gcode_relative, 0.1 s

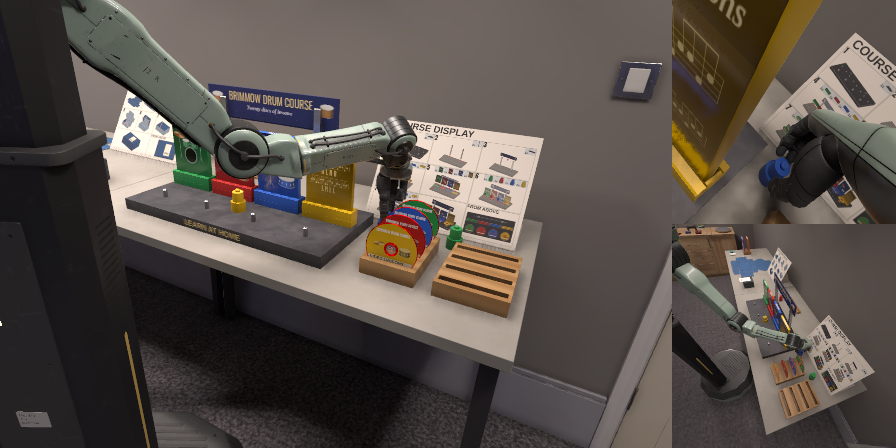R 399 -599 51, 0 0 -100, 97 -24 0, 35, tips 20 28 148, 31 82 150, 8 82 150, -14 48 80. Base. Camera -652 -425 485, 91 -4 -41, -2 -100 4

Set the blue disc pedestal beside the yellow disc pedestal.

G91 G1 X0.3 Y-0.1 Z-2.0 A0.0 B0.0 C0.0 S28.6
M100 (thumb) -0.5 1.3 0.0
M100 (index) 0.0 -1.8 0.0
M100 (middle) 0.0 -2.2 0.0
